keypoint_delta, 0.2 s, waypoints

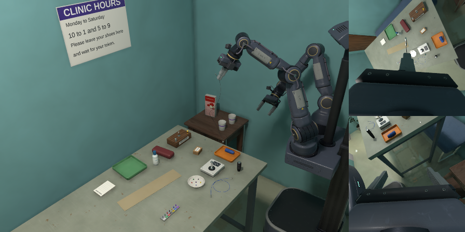R 563 1041 1782, -64 65 -41, -41 16 90, 110. L 201 614 1435, -48 87 9, 87 46 19, 0. Base. Camera 1994, -3 50 86, 100 7 0

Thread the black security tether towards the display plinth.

R500500501500501500500500500 L501500500498500500499500500 B504496500
